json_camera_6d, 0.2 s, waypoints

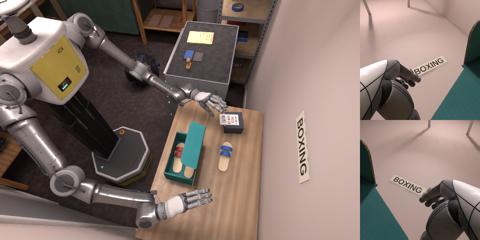R 84 320 773, 90 3 43, 37 -56 -74, 104, tips 9 -10 133, 25 112 135, 6 113 135, -11 114 131. L 194 -37 982, 68 73 3, -27 22 94, 104, tips 9 10 133, 25 -113 135, 7 -113 136, -11 -113 132. Base. Camera 1083, -6 -52 -85
{"right": {"position": [0.084, 0.320, 0.773], "rotation": [-0.223, -0.825, 0.518, 0.371, -0.564, -0.738], "gripper": 0.104, "thumb": [0.009, -0.010, 0.133], "index": [0.025, 0.112, 0.135], "middle": [0.006, 0.113, 0.135], "ring": [-0.011, 0.114, 0.131]}, "left": {"position": [0.194, -0.037, 0.982], "rotation": [-0.681, 0.645, -0.347, -0.270, 0.219, 0.937], "gripper": 0.104, "thumb": [0.009, 0.010, 0.133], "index": [0.025, -0.113, 0.135], "middle": [0.007, -0.113, 0.136], "ring": [-0.011, -0.113, 0.132]}, "base": [0.000, 0.000, 0.000]}

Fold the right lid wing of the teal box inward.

{"right": {"position": [0.093, 0.311, 0.779], "rotation": [-0.222, -0.825, 0.519, 0.372, -0.564, -0.737], "gripper": 0.104, "thumb": [0.009, -0.010, 0.133], "index": [0.025, 0.112, 0.134], "middle": [0.006, 0.113, 0.135], "ring": [-0.012, 0.115, 0.131]}, "left": {"position": [0.197, -0.027, 0.976], "rotation": [-0.680, 0.646, -0.348, -0.272, 0.219, 0.937], "gripper": 0.104, "thumb": [0.009, 0.010, 0.133], "index": [0.025, -0.113, 0.135], "middle": [0.007, -0.113, 0.136], "ring": [-0.011, -0.113, 0.132]}, "base": [0.000, 0.000, 0.000]}
